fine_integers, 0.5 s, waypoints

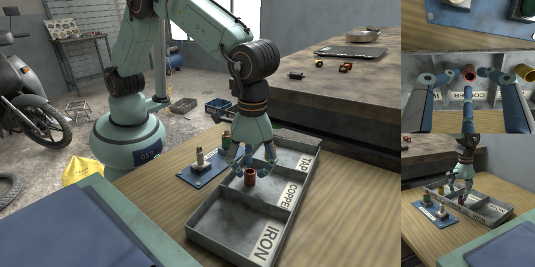R 555 -35 55, -1 0 -100, 37 93 0, 38, tips 0 -27 147, 24 14 147, -24 13 147. Base. Camera 805 -426 407, -64 61 -48, 72 69 -8
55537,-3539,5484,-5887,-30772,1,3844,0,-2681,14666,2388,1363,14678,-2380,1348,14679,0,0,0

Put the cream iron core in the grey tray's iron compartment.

47620,-5729,11270,-7584,-30371,32,3161,0,-2373,14636,2088,1171,14685,-2041,1160,14698,-11,-1,1
